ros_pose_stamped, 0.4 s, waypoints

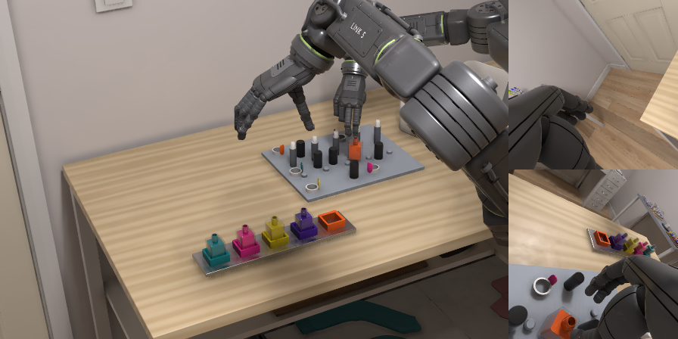R 478 -400 95, 0 1 -100, -6 100 1, 38, tips 13 14 104, 20 65 106, 5 65 105, -8 34 55, -18 33 50. L 433 215 413, 0 0 -100, -93 -38 0, 81, tips 13 10 103, 18 -89 104, 3 -90 105, -11 -90 102, -24 -88 86. Base. Camera 34 1256 993, 33 -80 -51, -93 -36 -4
right_pose: {position: {x: 0.4776, y: -0.4002, z: 0.0952}, orientation: {x: -0.030, y: 1.000, z: 0.007, w: 0.001}}
right_gripper: {position: 0.0385}
right_thumb: {thumb_x: 0.0126, thumb_y: 0.0137, thumb_z: 0.1041}
right_index: {index_x: 0.0198, index_y: 0.0648, index_z: 0.1056}
right_middle: {middle_x: 0.0054, middle_y: 0.0648, middle_z: 0.1051}
right_ring: {ring_x: -0.0083, ring_y: 0.0337, ring_z: 0.0554}
right_little: {little_x: -0.0180, little_y: 0.0330, little_z: 0.0497}
left_pose: {position: {x: 0.4331, y: 0.2150, z: 0.4125}, orientation: {x: -0.831, y: 0.557, z: 0.001, w: 0.001}}
left_gripper: {position: 0.0806}
left_thumb: {thumb_x: 0.0127, thumb_y: 0.0103, thumb_z: 0.1033}
left_index: {index_x: 0.0177, index_y: -0.0890, index_z: 0.1043}
left_middle: {middle_x: 0.0033, middle_y: -0.0895, middle_z: 0.1052}
left_ring: {ring_x: -0.0105, ring_y: -0.0901, ring_z: 0.1021}
left_little: {little_x: -0.0237, little_y: -0.0879, little_z: 0.0857}
base: {forward: 0.0000, left: 0.0000, turn_left: 0.000}

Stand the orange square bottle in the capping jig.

right_pose: {position: {x: 0.4765, y: -0.4049, z: 0.0541}, orientation: {x: -0.058, y: 0.998, z: 0.003, w: 0.000}}
right_gripper: {position: 0.0386}
right_thumb: {thumb_x: 0.0128, thumb_y: 0.0144, thumb_z: 0.1041}
right_index: {index_x: 0.0198, index_y: 0.0649, index_z: 0.1056}
right_ring: {ring_x: -0.0083, ring_y: 0.0337, ring_z: 0.0550}
right_little: {little_x: -0.0178, little_y: 0.0330, little_z: 0.0498}
left_pose: {position: {x: 0.4329, y: 0.2153, z: 0.4123}, orientation: {x: -0.831, y: 0.557, z: 0.001, w: 0.000}}
